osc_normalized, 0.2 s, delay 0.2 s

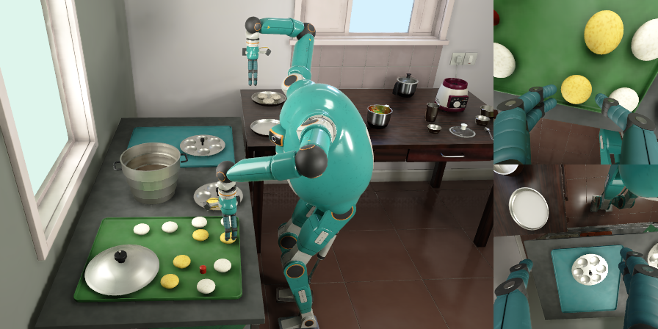R 245 -365 331, 0 0 -100, 0 100 0, 126, tips 0 -75 146, 12 74 147, -12 74 147. L 364 405 53, -1 0 -100, 18 -98 -1, 57, tips 0 38 146, 12 -36 146, -12 -37 147. Base. Camera 375 1651 1046, -5 -86 -51, -100 5 2

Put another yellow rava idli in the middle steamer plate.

[0.000, 0.000, 0.000, 0.000, 0.000, 0.000, -1.00, 0.000, 0.000, 0.000, 0.000, 0.000, 0.000, 0.000, 0.000, 0.000, 0.002, -0.001, -0.074, 0.000, 0.000, 0.000, -0.04, 0.000, 0.000, 0.000, 0.000, 0.000, 0.000, 0.000, 0.000, 0.000, 0.000, 0.000, 0.000]
